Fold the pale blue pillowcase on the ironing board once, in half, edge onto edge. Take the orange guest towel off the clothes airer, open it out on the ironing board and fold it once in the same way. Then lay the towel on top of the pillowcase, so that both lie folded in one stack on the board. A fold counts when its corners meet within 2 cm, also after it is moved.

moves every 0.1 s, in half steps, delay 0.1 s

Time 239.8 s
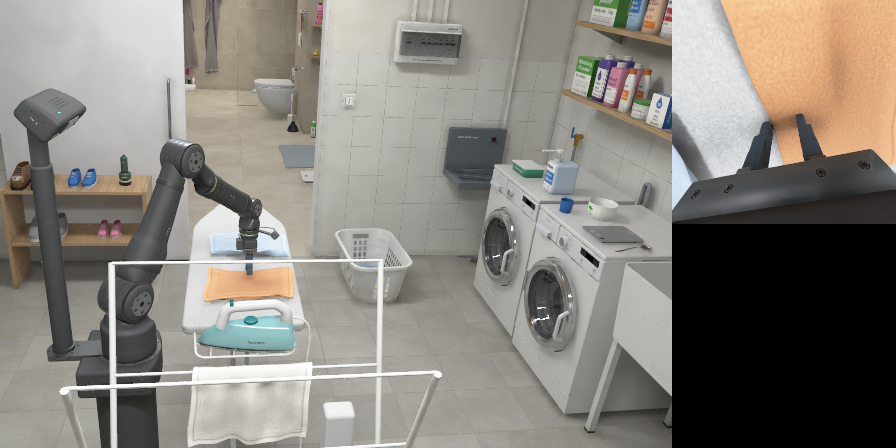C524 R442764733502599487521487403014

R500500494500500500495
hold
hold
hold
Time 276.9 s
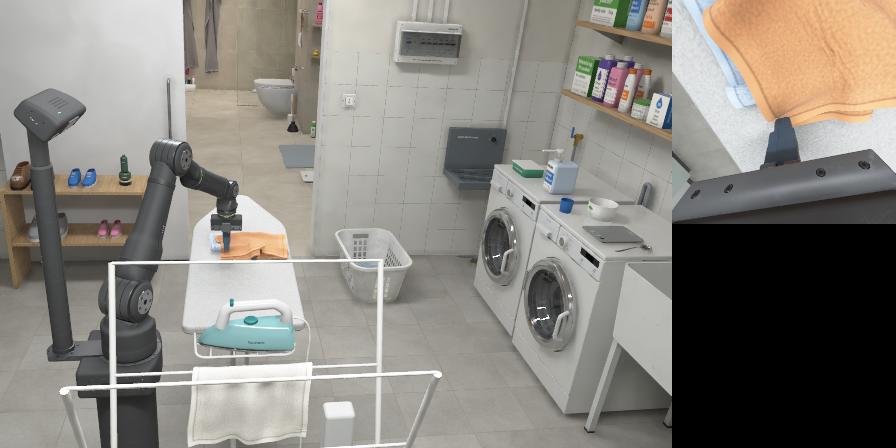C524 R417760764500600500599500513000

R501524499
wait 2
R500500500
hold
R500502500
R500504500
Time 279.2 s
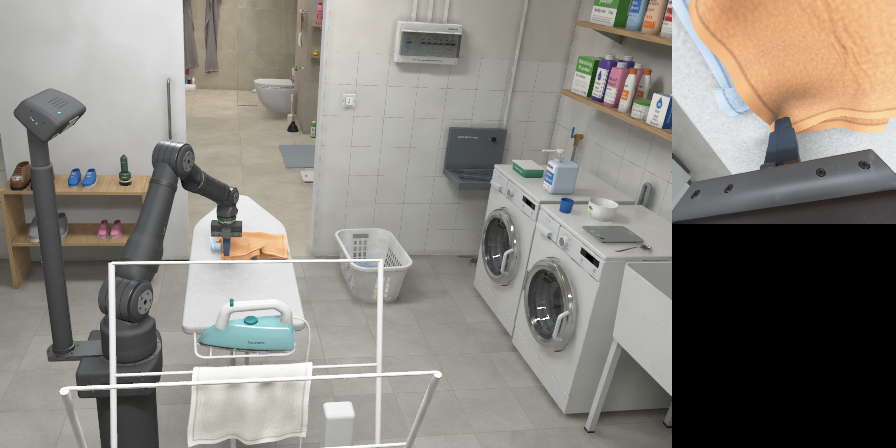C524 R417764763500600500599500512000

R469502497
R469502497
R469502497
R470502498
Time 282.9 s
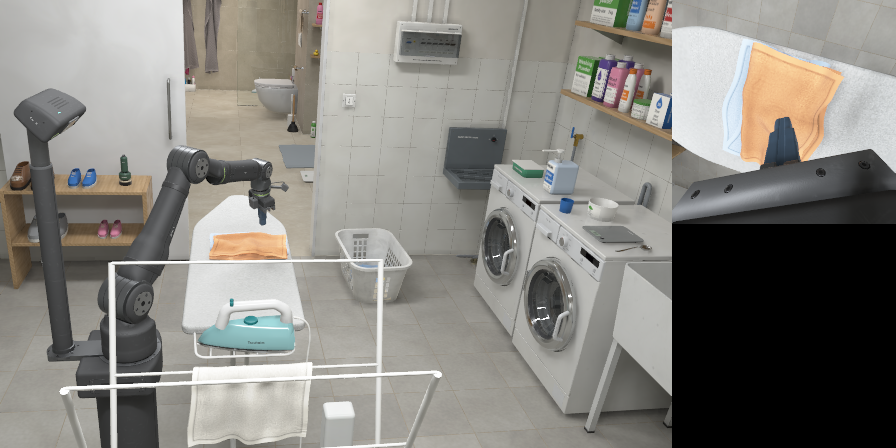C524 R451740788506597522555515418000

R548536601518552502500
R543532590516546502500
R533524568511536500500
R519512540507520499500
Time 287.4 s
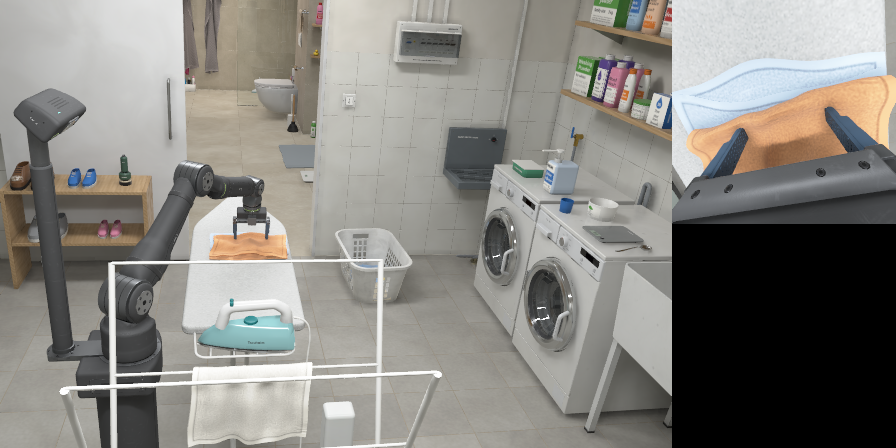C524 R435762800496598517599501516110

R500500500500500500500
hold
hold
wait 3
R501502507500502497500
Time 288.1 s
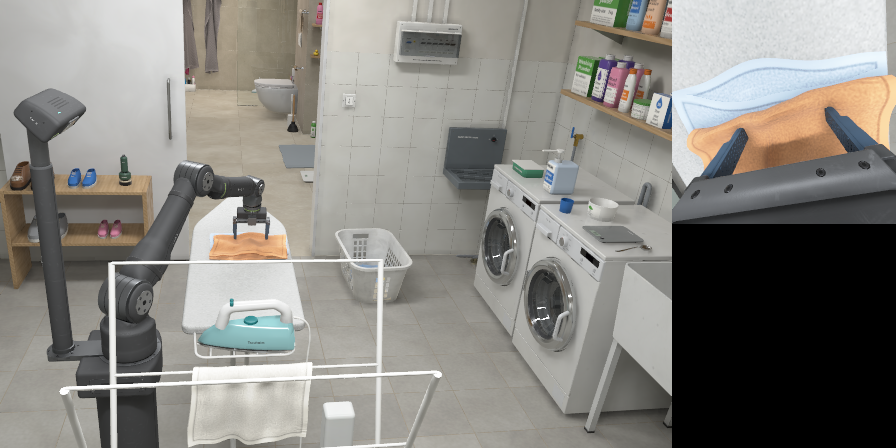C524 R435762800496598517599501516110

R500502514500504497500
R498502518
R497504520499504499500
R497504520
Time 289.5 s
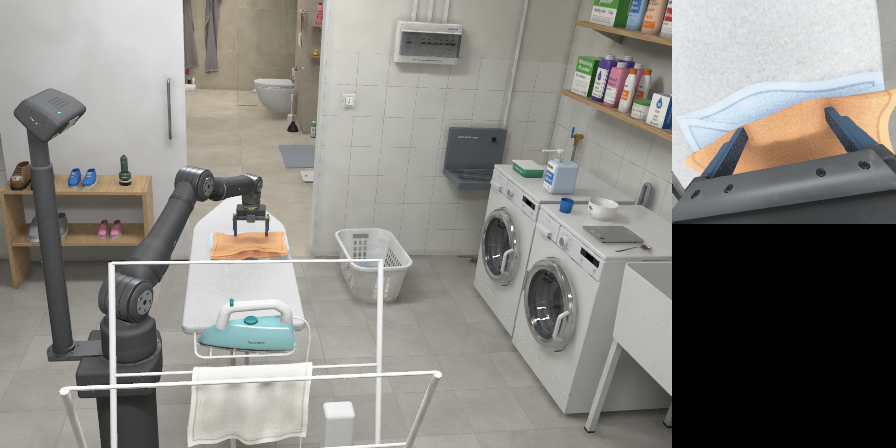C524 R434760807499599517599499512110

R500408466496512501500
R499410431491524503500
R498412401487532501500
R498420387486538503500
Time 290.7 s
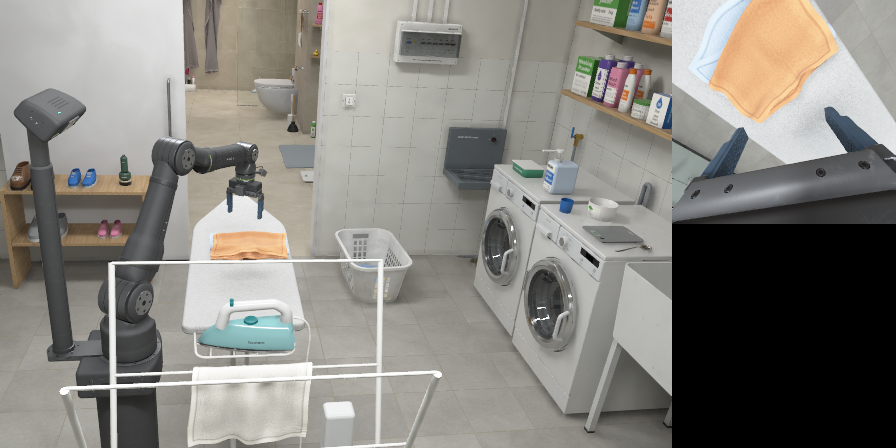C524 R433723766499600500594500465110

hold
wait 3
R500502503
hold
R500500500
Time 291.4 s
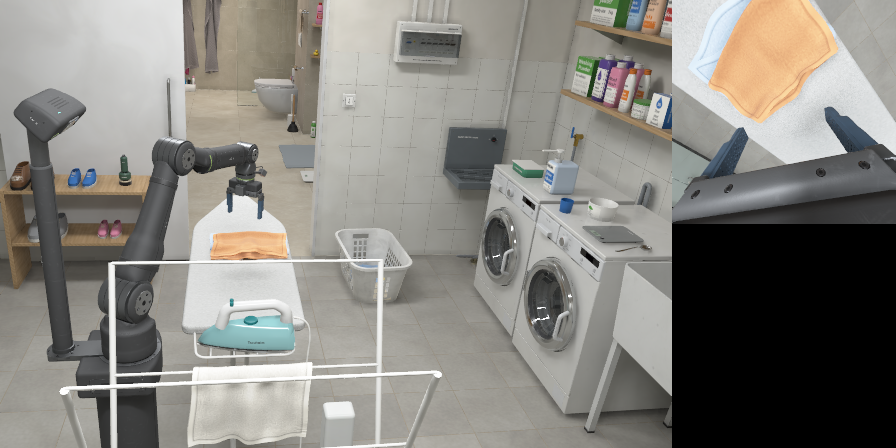C524 R433724766499600500594500465110

hold
R500502503500508500500
R501508510500522500500
R501512518500536503500
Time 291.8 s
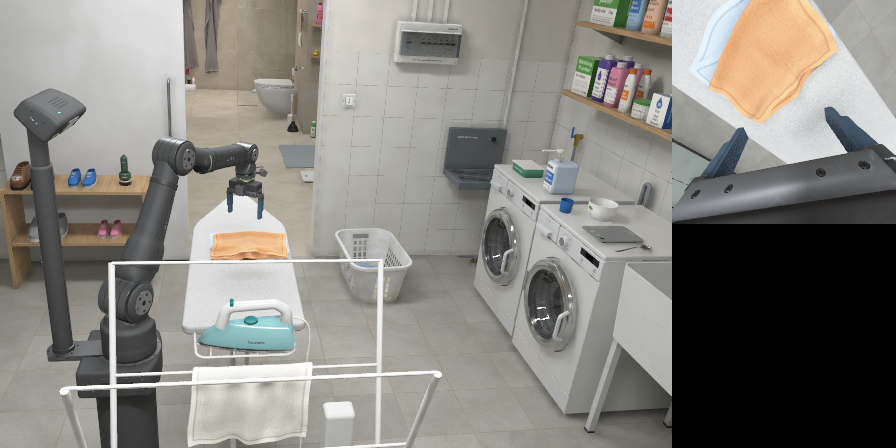C524 R433724767499600500591500459110

R500516523501548504500
R501520527501558504500
R503520528500566503500
R502522531500568506500
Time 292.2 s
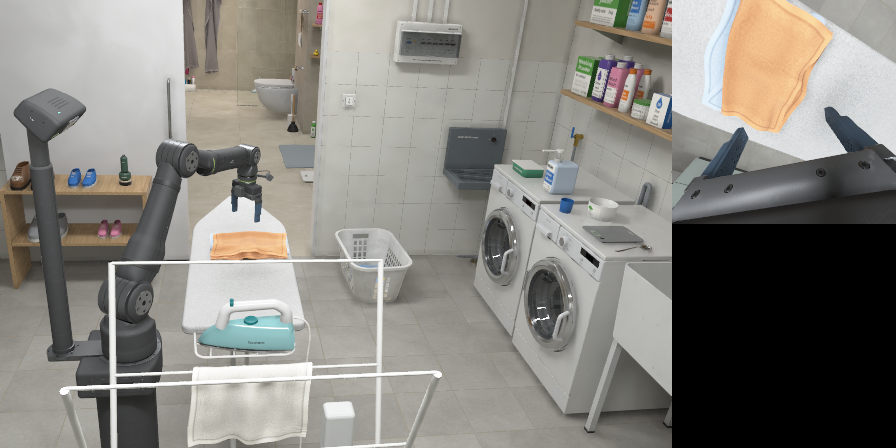C524 R434728772497600501568503427110

R501522530500568506500
R501520530501566504500
R502520531501566504500
R502522531501566504500
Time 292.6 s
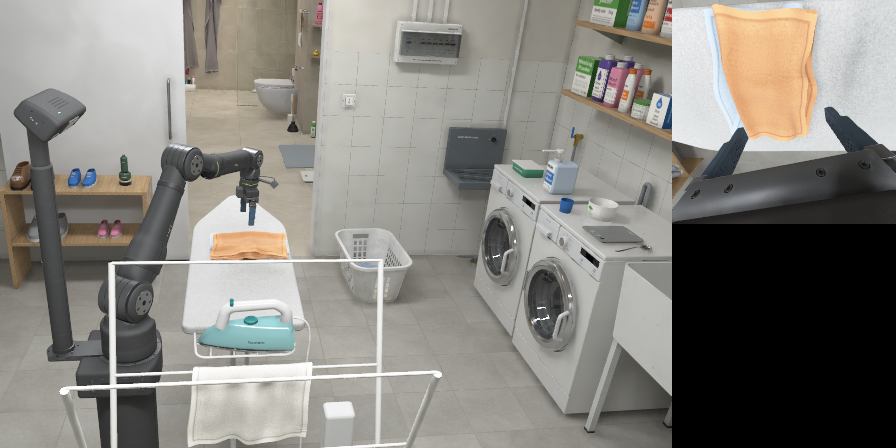C524 R434732778494600503527505404110

R502522531500568506500
R501520530500568506500
R502522531501568504500
R502522531501568504500
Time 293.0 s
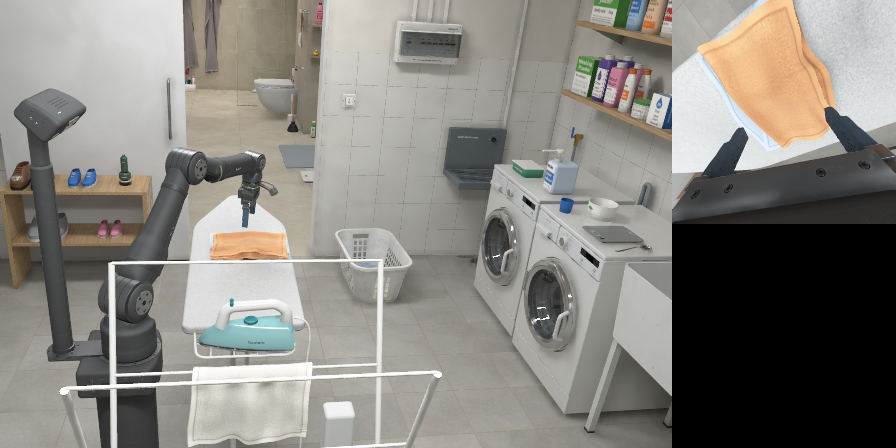C524 R435736785493600507479505402110

R502522531501568504500
R504520533500568506500
R502520531500566506500
R504522533501568504500
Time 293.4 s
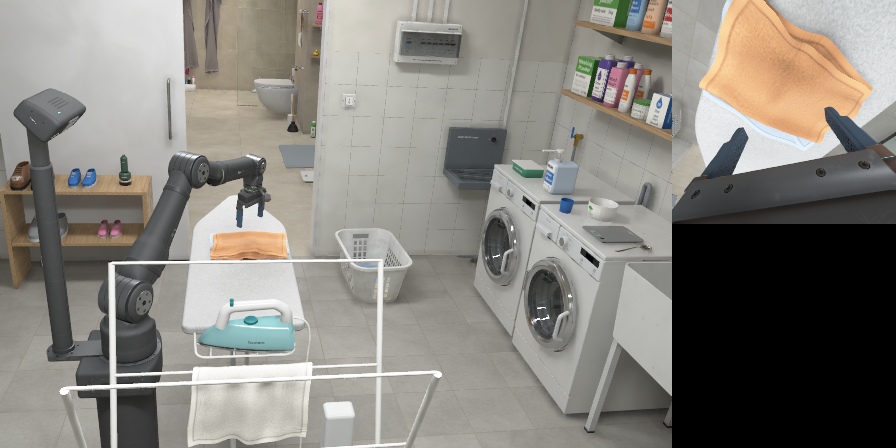C524 R435741791493599510436503424110

R502520531500566503500
R504520530500566503500
R504520527501564504500
R504516524501556504500
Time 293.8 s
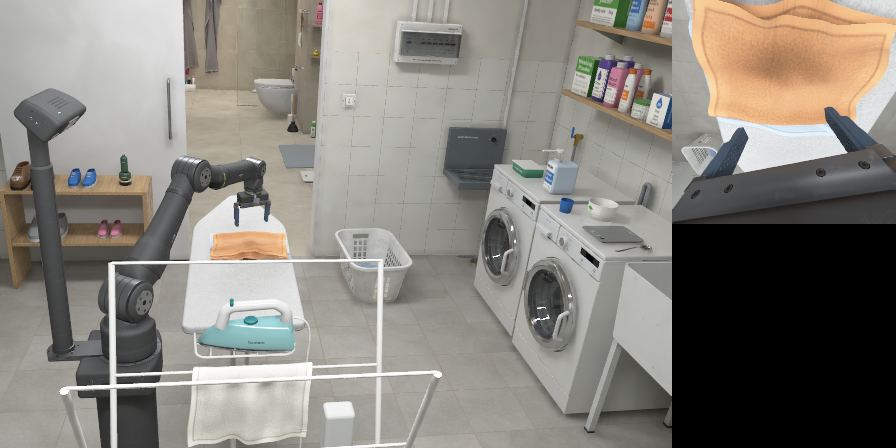C524 R436745797496599513408501461110

R503516520500546503500
R501510516500532503500
hold
R501502501500504500500
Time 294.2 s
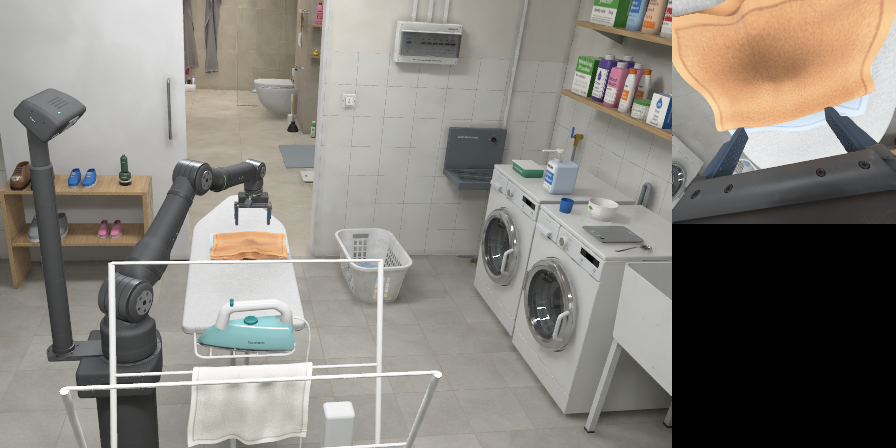C524 R436747801497599513401499483110

hold
hold
R500514500
R500528500
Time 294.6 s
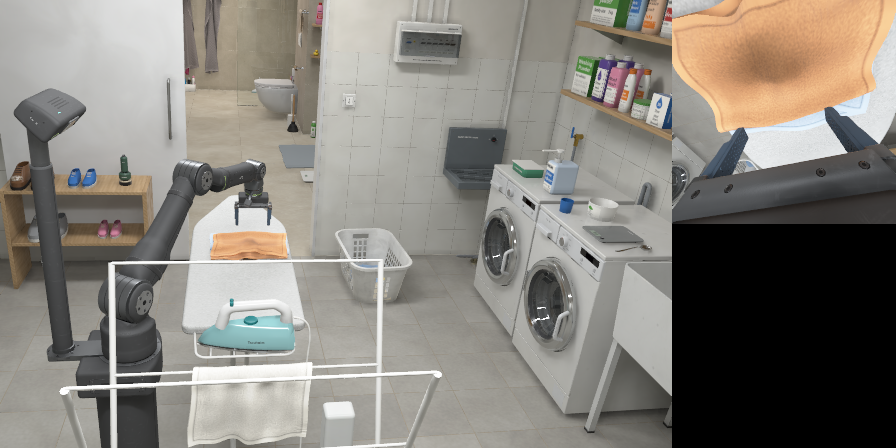C524 R436748801497599514401500484110

R500538500
R500536500
R500538500
R500536500501498499500
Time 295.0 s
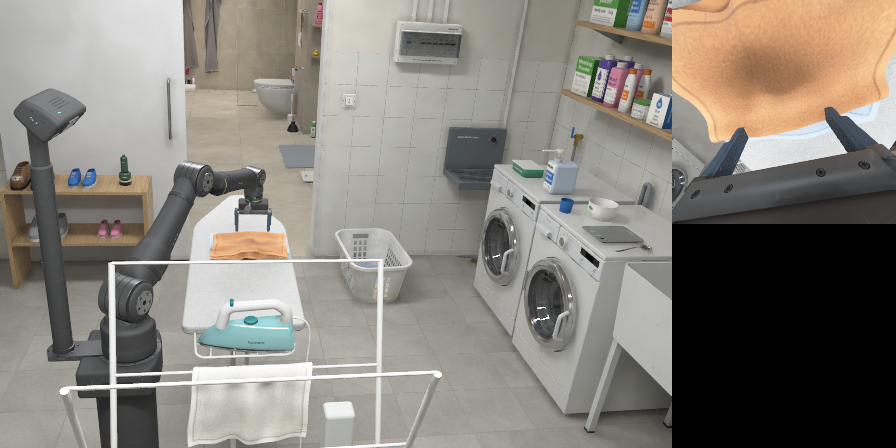C524 R436755801497599513401500484110

R500536500
R500530500
R500518500
hold
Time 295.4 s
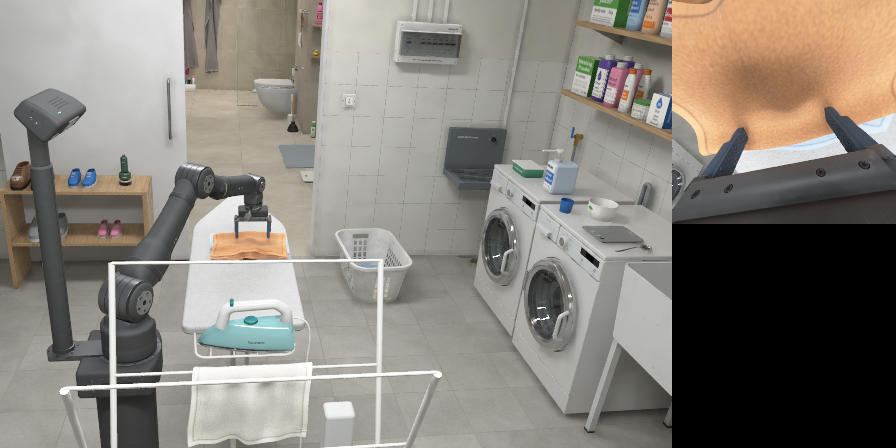C524 R436761800498599514402500483110

hold
R500500500
R500502500
hold
R500504500
R500504500
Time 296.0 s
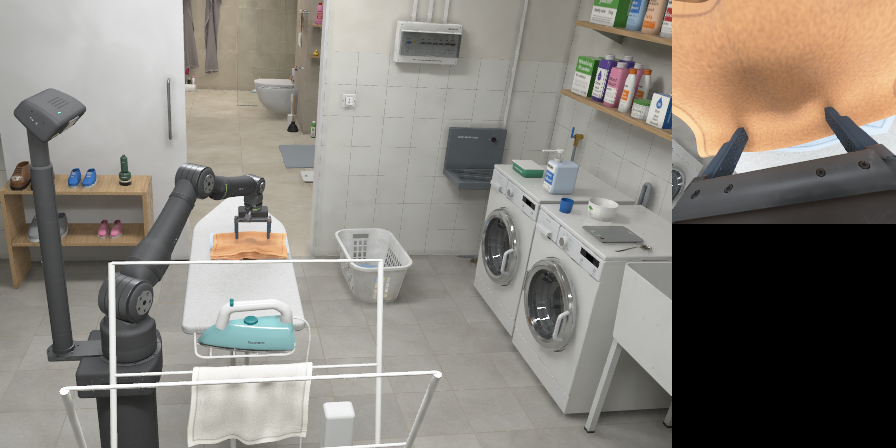C524 R436761801498599514402500483110

R500504500
R500504500
hold
R500504500
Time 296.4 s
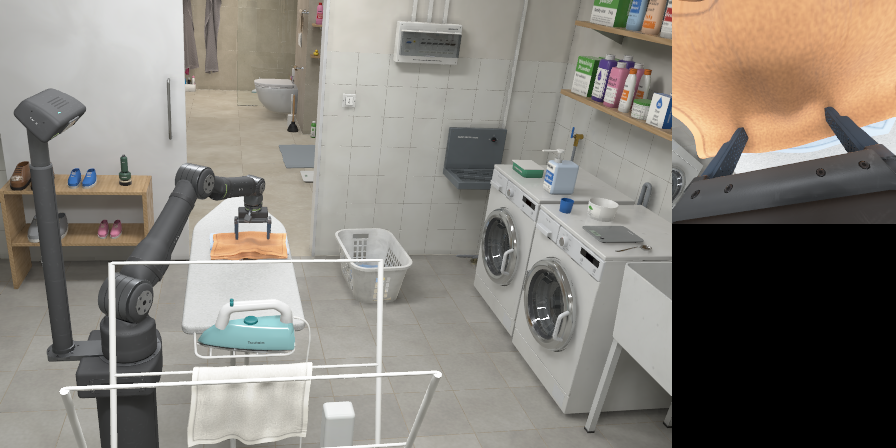C524 R436762801498599514402500483110

R500504500
hold
hold
R500504500
hold
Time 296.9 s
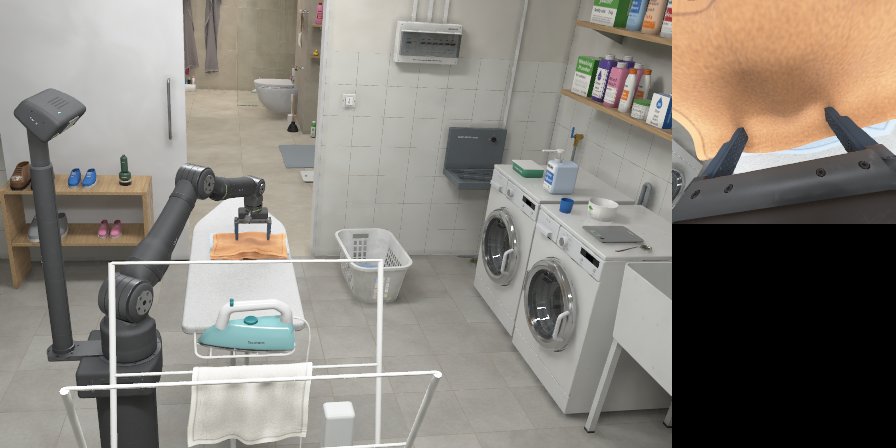C524 R436763801498599514402500483110

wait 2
R499504504
R498506510
R496506516
R496504518
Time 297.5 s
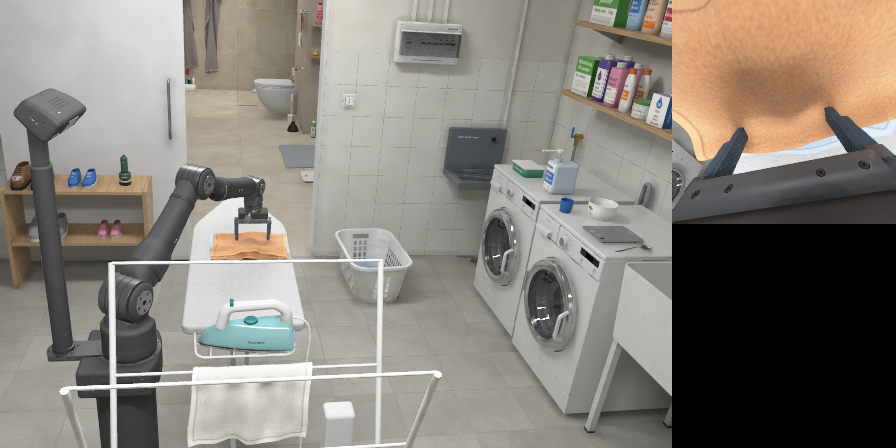C524 R436763802498599514401500483110

R497504517
R498504510
hold
hold
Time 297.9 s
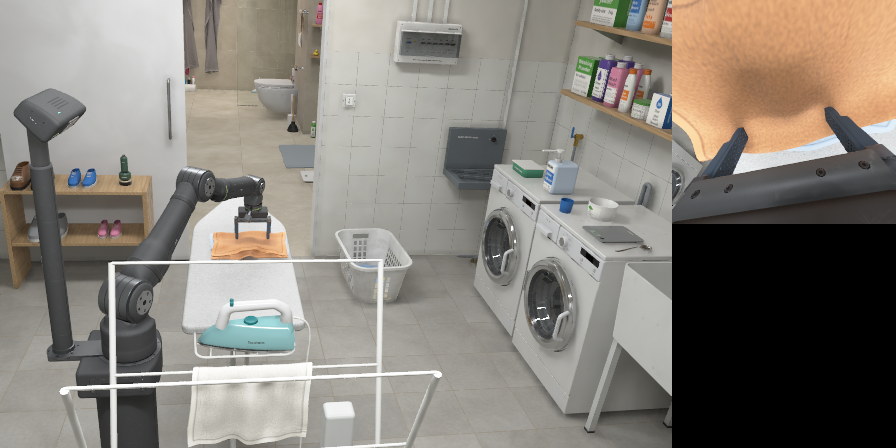C524 R436763804498599514401500483110

R497504506500502500500
R497506511500508500500
R496506516500510500500
R497504517501510501500
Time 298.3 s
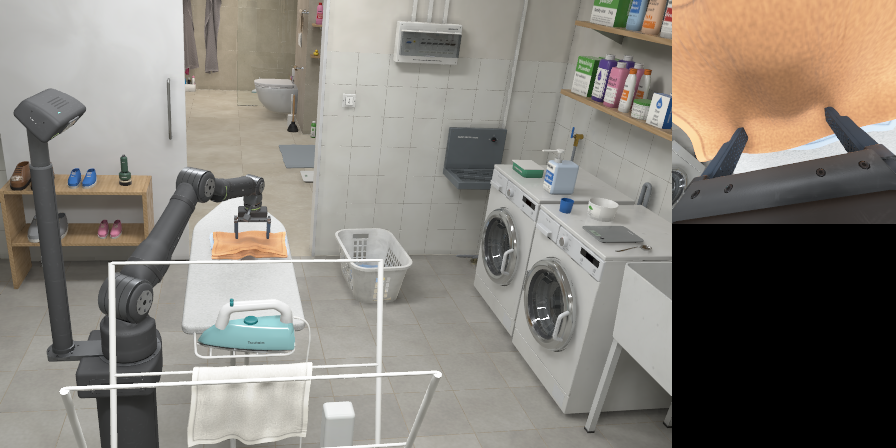C524 R436763805499599513401500487110

R497504514501508501500
hold
hold
R500506503
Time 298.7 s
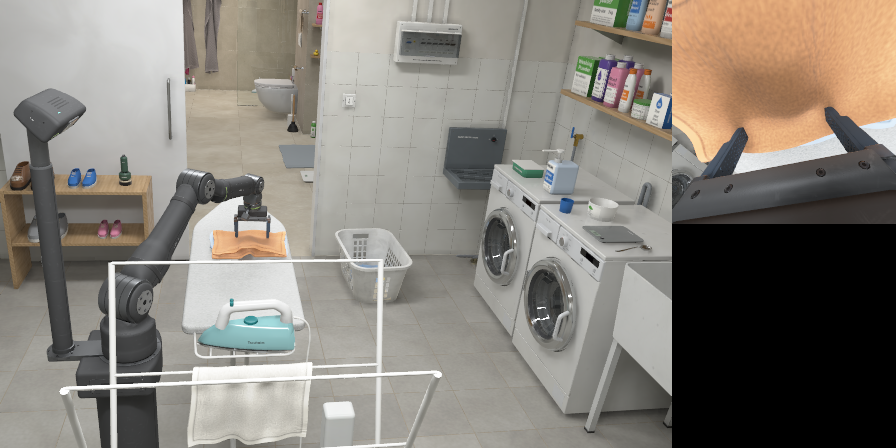C524 R435763807499599513400500490110

hold
R500486500
R500462503
R499438504503500500500
R496424507507500501500
R493420507513500502500
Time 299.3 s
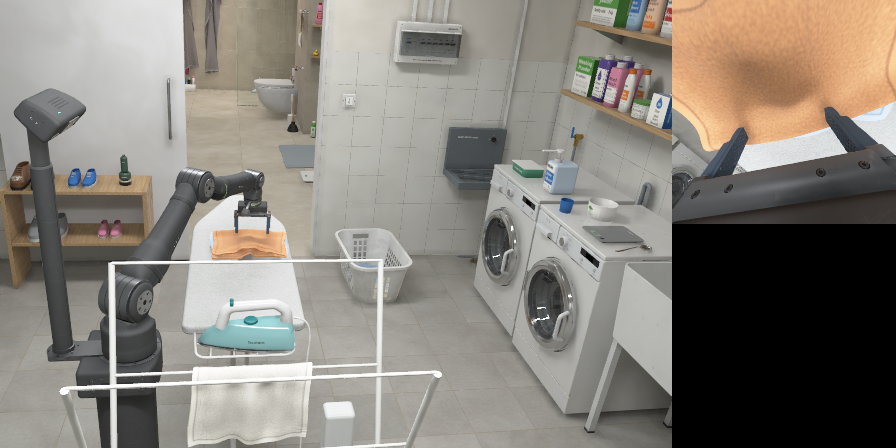C524 R435754807499599515400500490110

R493434510516500502500
R494452508513500502500
R497478506507500501500
R500496500
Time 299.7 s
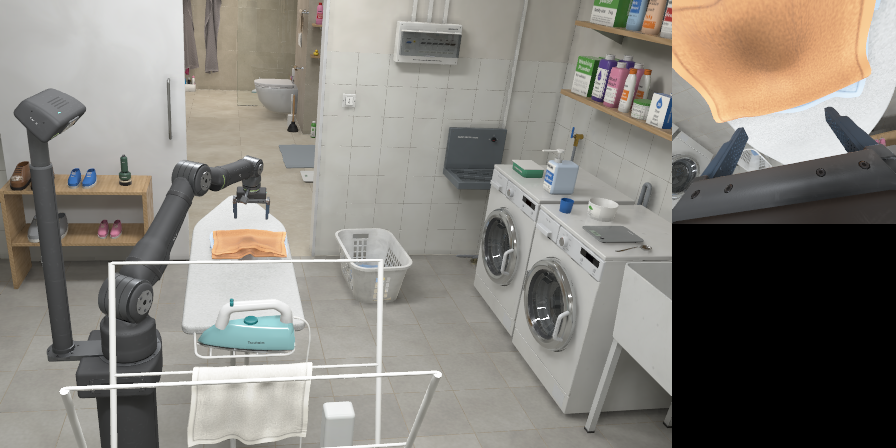C524 R434742809497597523400500490110

hold
hold
hold
R469510508497490497460
R435520516494478494460
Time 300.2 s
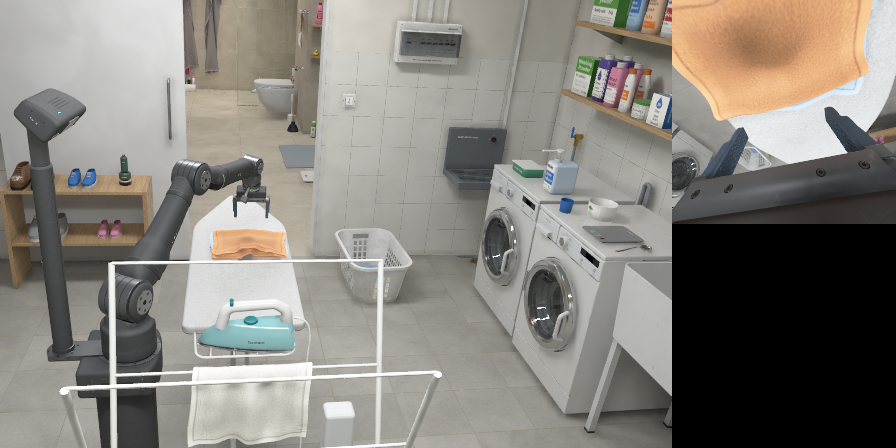C524 R434742809497597524401500490110

R399530523493466490460
R389534524492462489460
R375540527490458487460
R385542526490460487460
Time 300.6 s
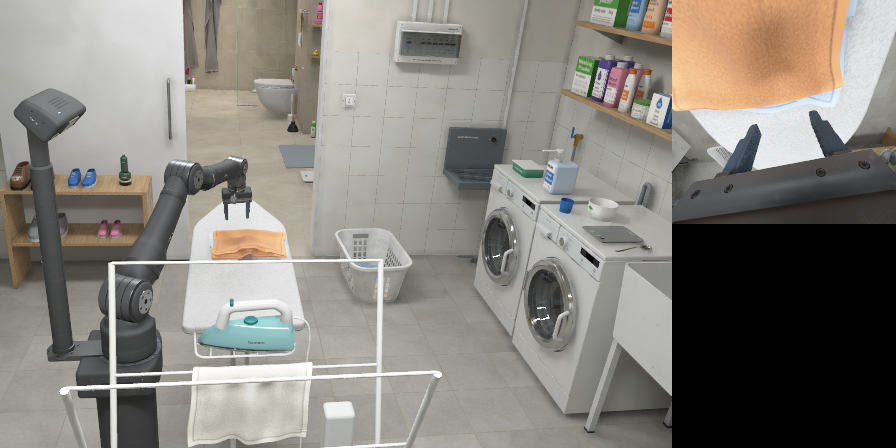C524 R413749813499598518406505466058

R415546519493470490460
R452552511496482496471
R482552504
R493546501
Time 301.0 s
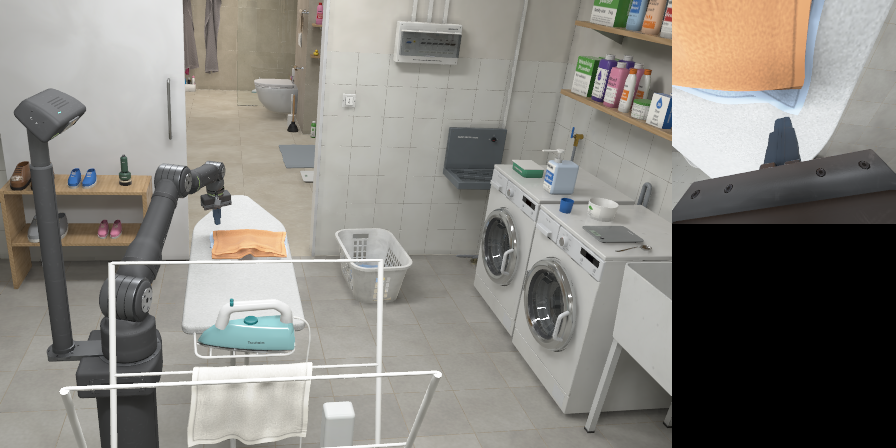C524 R398758817502599514415509449000

R500528500
hold
hold
hold
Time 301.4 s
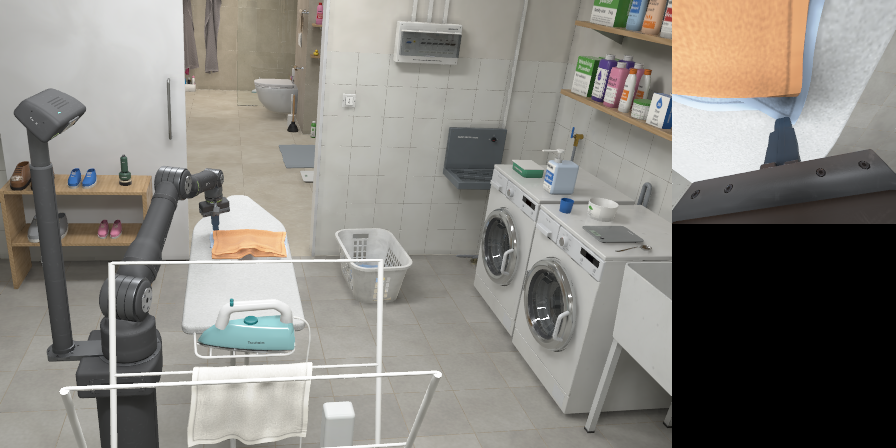C524 R398763817502599514414509449000

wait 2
R500502500
hold
R500504500
R500504500
R500506500
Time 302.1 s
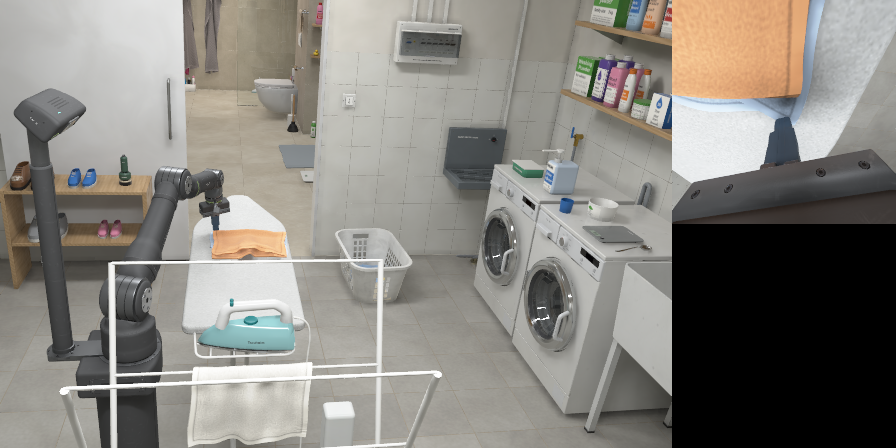C524 R398764817502599514414509449000

hold
R500502500
hold
hold
hold
R500502500
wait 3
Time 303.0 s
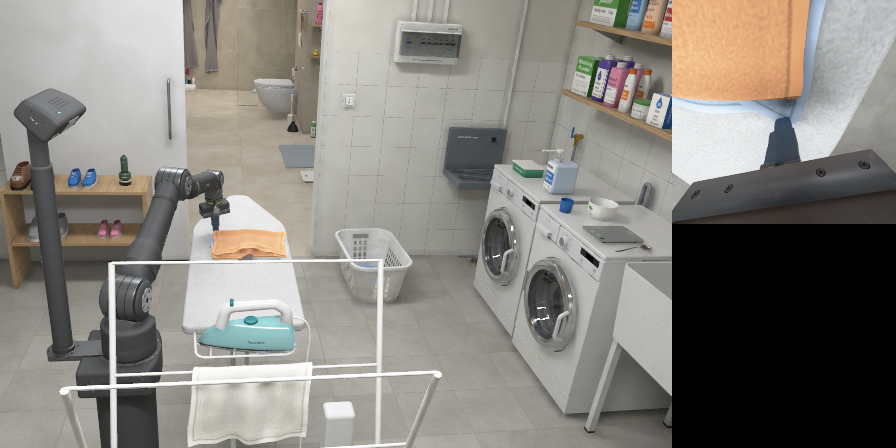C524 R398765817502599514414509449000

R502500487500498500500
R505500476
R503500477
hold
hold
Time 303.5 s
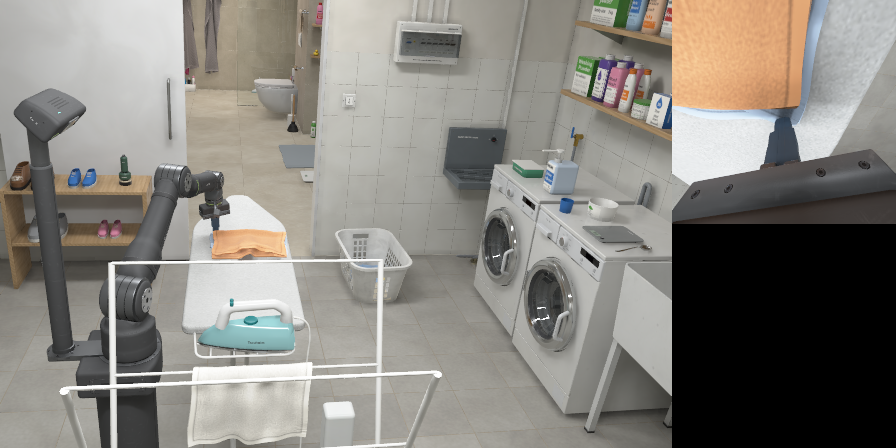C524 R398765814502599514415509448000

hold
R501474499500500497500
R506448494
R516428479501500499500
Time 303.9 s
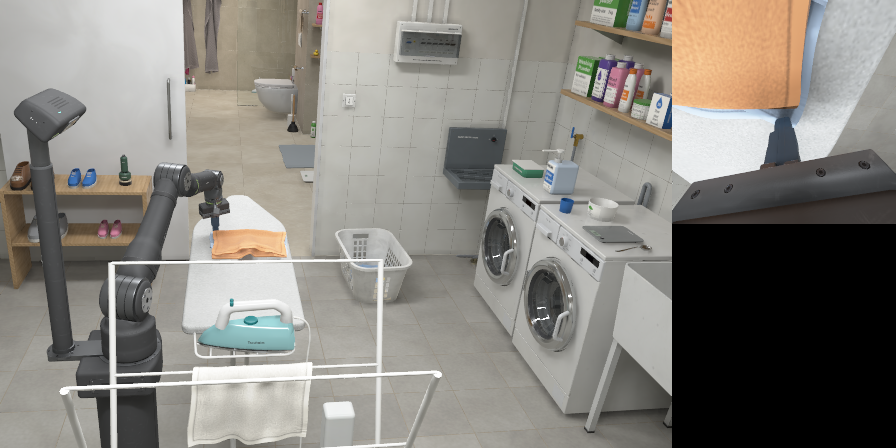C524 R398760813503599514415510448000

R530432462504500499500
R534442452
R532460455504500499500
R523480469
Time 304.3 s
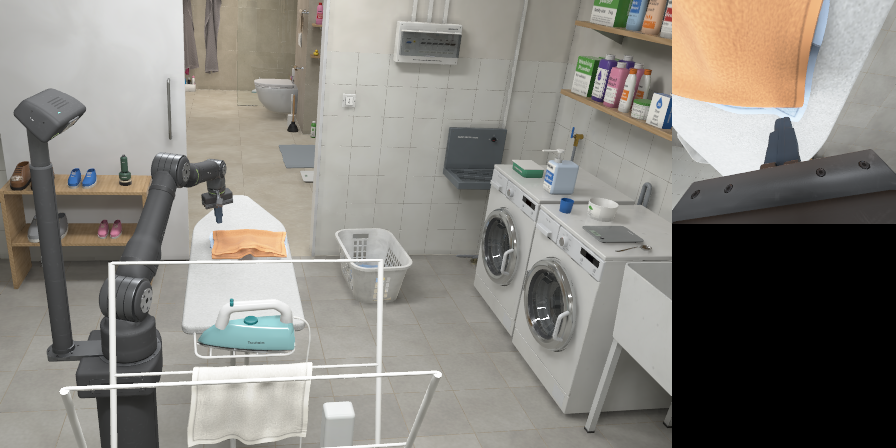C524 R404748805503599517415512448000

R507492487
hold
hold
R503504466489504500500
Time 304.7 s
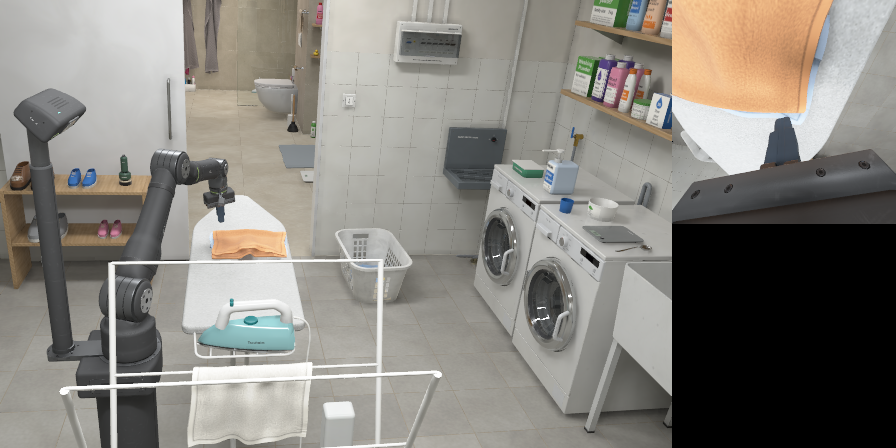C524 R405747803504598517415512449000

R505508428479506498500
R510512393467510498500
R510514376462512498500
R511514366458514500500
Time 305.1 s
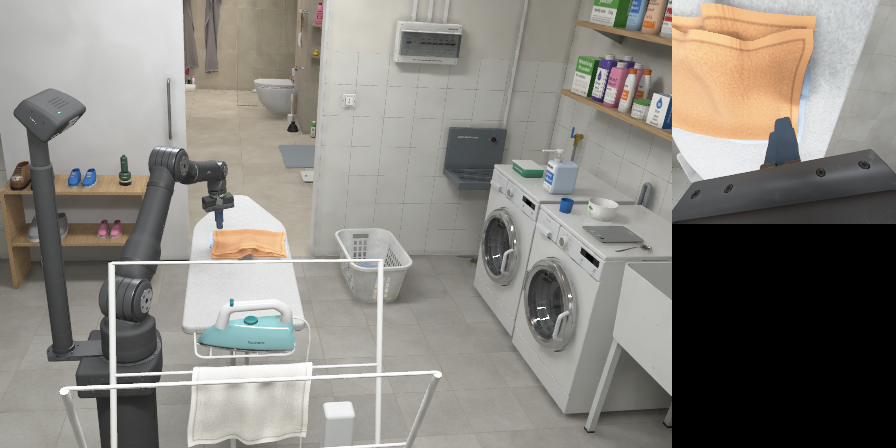C524 R407750784505600497412503453000

R509518366459512498500
R507530401467510498500
R503542443480506500500
R503548477
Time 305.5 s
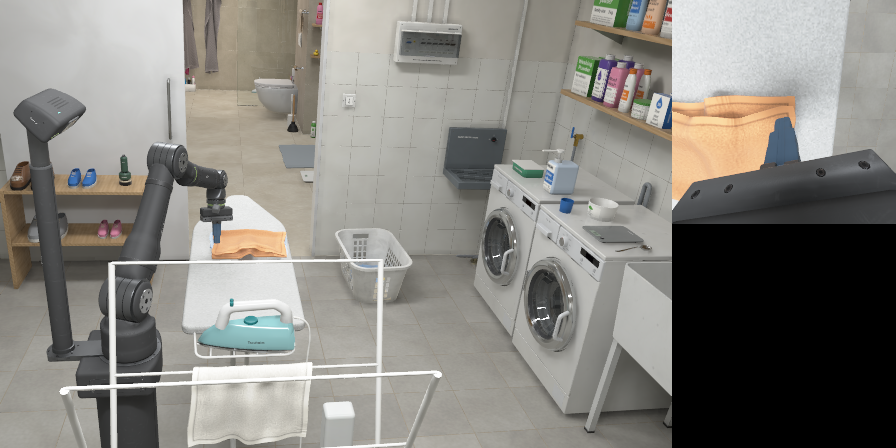C524 R408755764504597475409494459000

R500544492497500500500
R500530500
hold
hold
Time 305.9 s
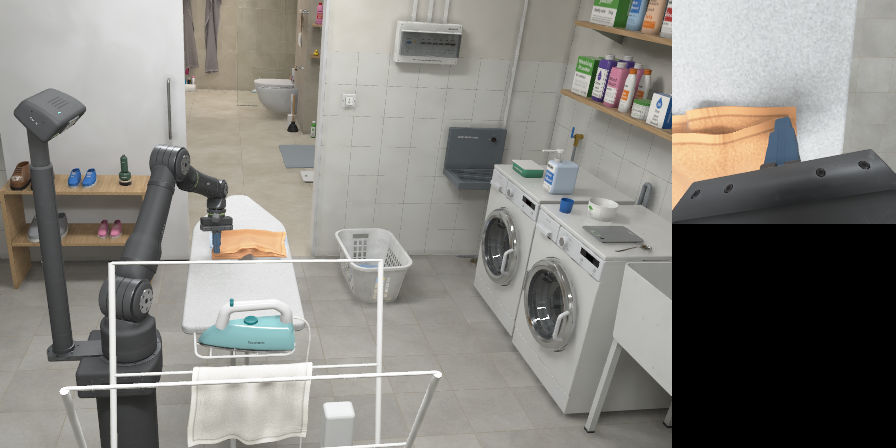C524 R408761763504597474409493459000

R500500500
hold
R500502500
R500502500
R500504500
R500504500
R500506500
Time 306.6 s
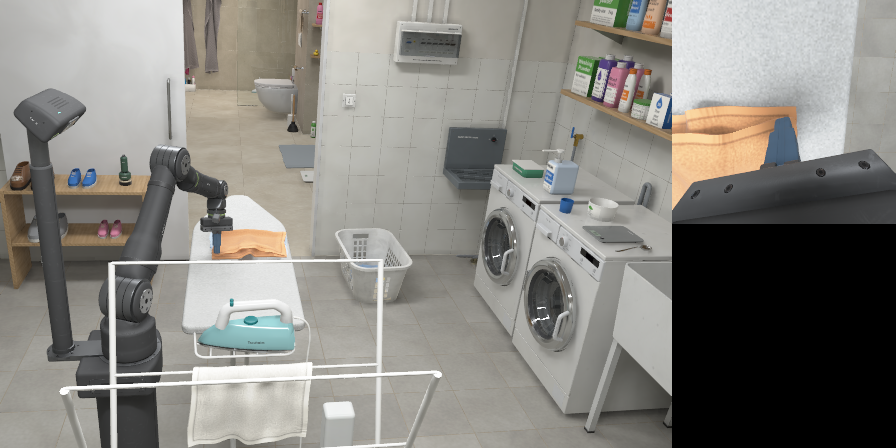C524 R408762763504597474409493459000

hold
hold
hold
hold
R501500493
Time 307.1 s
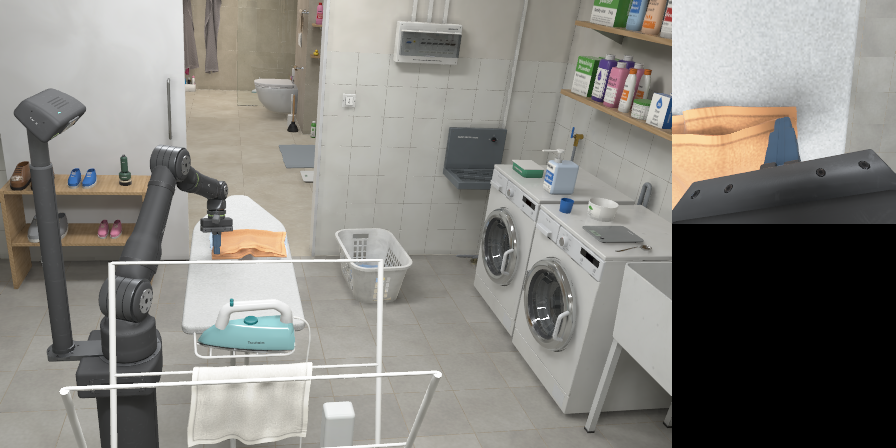C524 R408763763504597474409493459000

R503502486
R504500482
R504500482
hold
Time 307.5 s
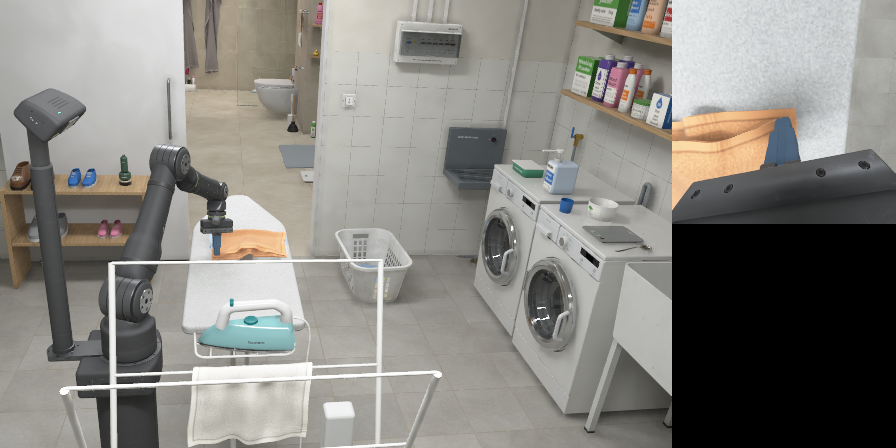C524 R409763760504597474409493459000

hold
hold
hold
R501472496503500500500
R504444490507498501500
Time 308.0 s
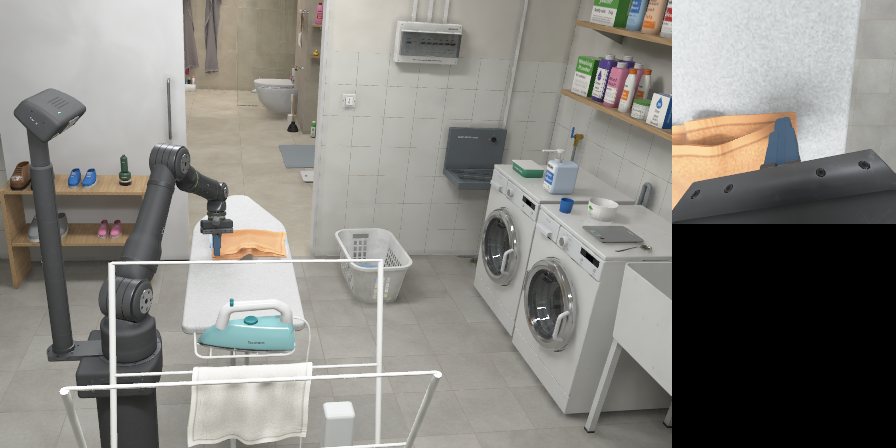C524 R409761759504597475409494459000

R514426475518494504500
R523430461527492507500
R525436451532490507500
R523452455531490506500
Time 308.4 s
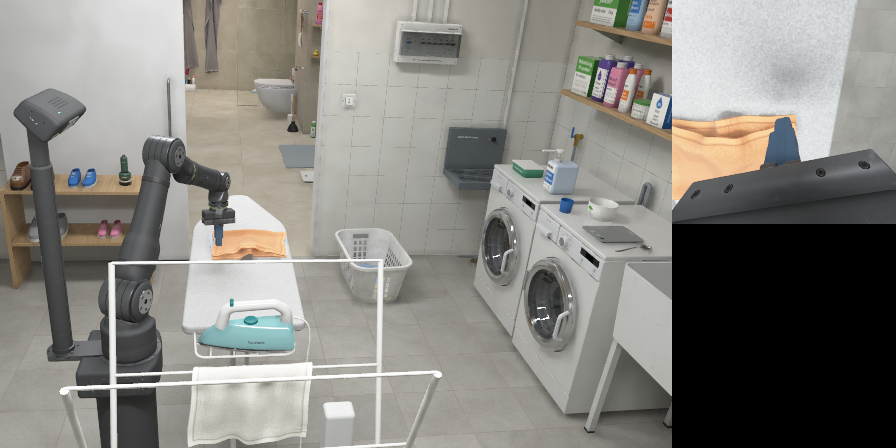C524 R413747752501600492411497454000

R514474472518494504500
hold
hold
hold
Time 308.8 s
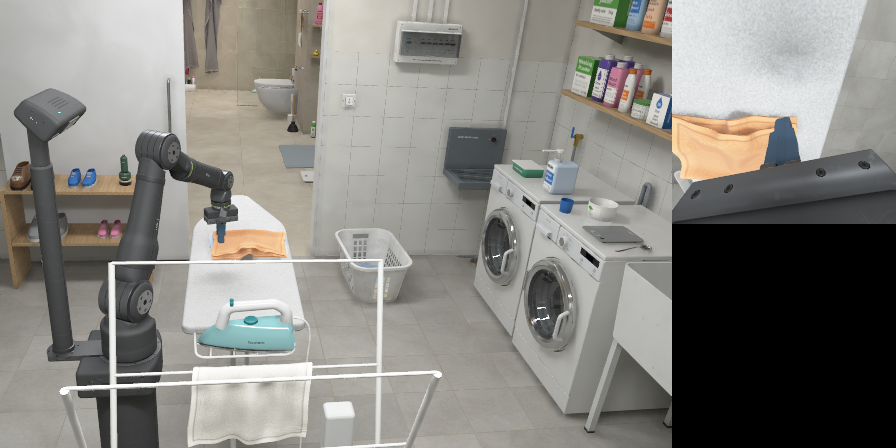C524 R415743748500600500413500451000

R499494501500484500540
R496484501500468500540
R494478500500454500540
R493474501500444500540
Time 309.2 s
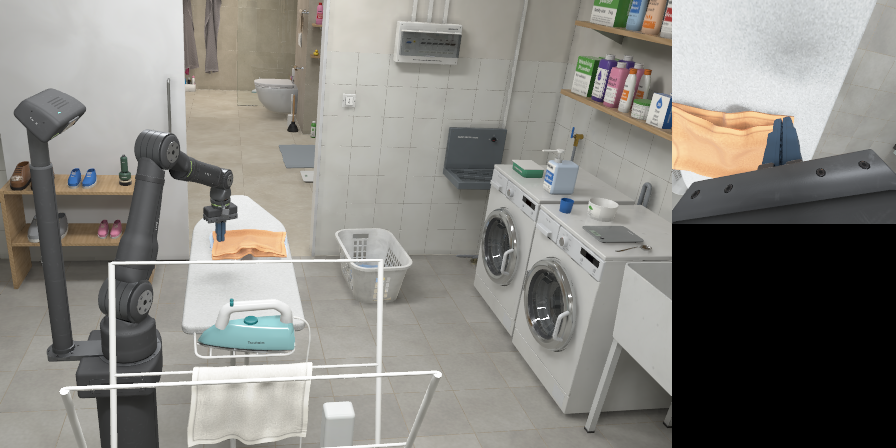C524 R414741749500600500424500435023

R492472500500438500540
R492470500500434500540
R493470499500432500540
R493470501500432500528
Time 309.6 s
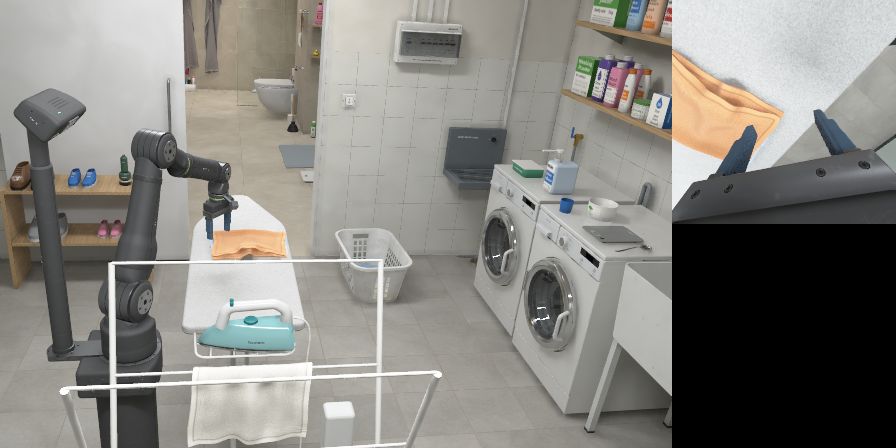C524 R412735749500600500461500408102

R493468501500432500500
R493468501500430500500
R492468500500430500500
R490470501500432500500
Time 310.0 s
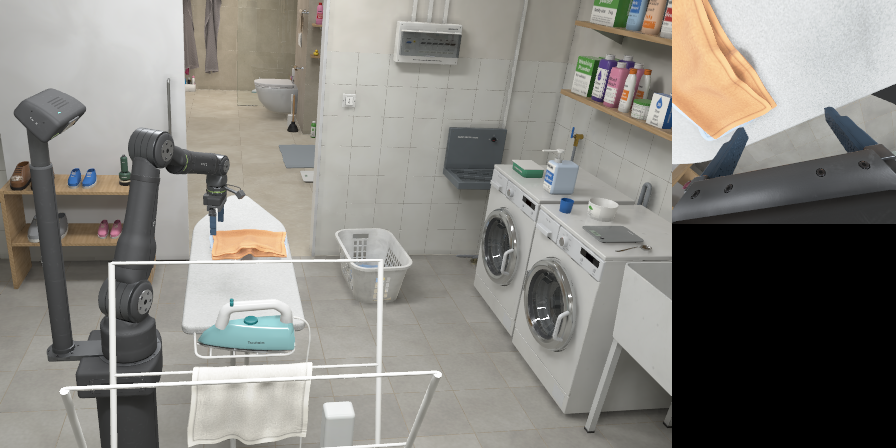C524 R411728749500600500509500400110

R490470501500432500500
R493470501500432500500
R494470500500434500500
R494472500500440500500
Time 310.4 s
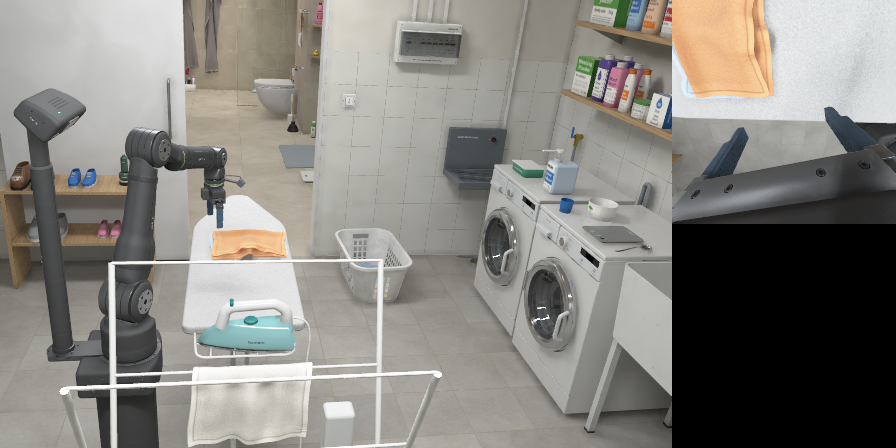C524 R409722749500600500554500416110

R494476500500450500500
R494482500500460500500
R497490500500476500500
hold
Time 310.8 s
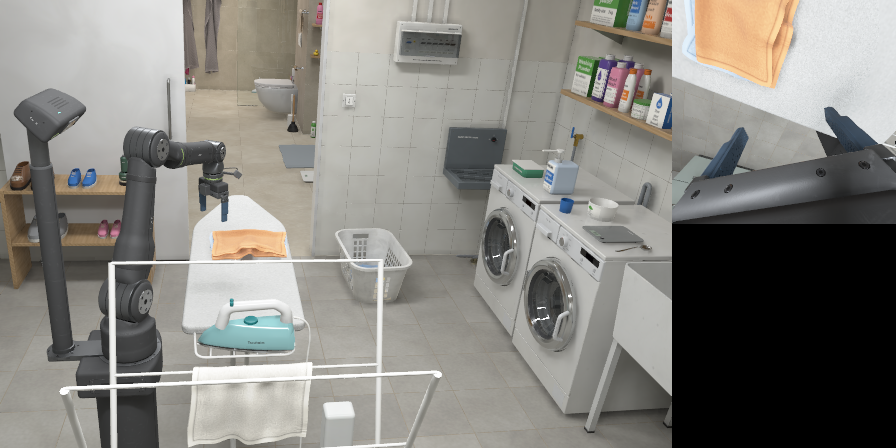C524 R408718749500600500576500435110

hold
hold
R504520501500486500460
R511542503500468500500
R517564503499454501500
